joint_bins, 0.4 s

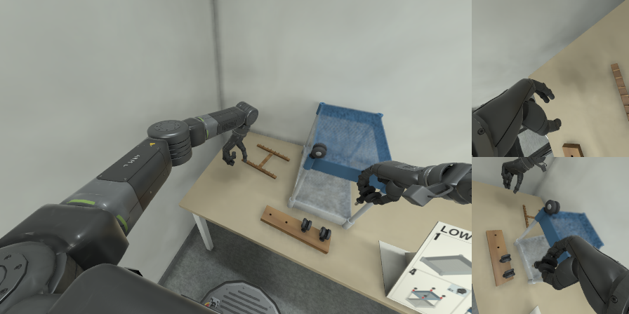R joints 91 70 -87 125 71 -60 29, 425 -232 325, 4 -5 -100, 86 51 1, 25, tips 15 28 124, 23 67 125, 6 68 125, -10 42 56, -22 42 51. L joints 79 15 -88 41 79 -100 119, 563 187 170, -20 -42 -89, 17 -90 39, 44, tips 15 -17 125, 24 -76 126, 6 -76 125, -10 -40 66, -21 -39 59. Torso joints 343. Base. Head 19 45. Camera 75 25 717, 66 23 -71, 33 -94 -1

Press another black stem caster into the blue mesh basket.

151 112 141 90 118 67 174 27 128 128 128 128 128 128 128 128 128 128 128 128 128 128 128 127 127 128 126 128 129 127 117 128 128 128 128 128 128 128 128 128 128 128 128 128 128 128 130 128 128 128 128 128
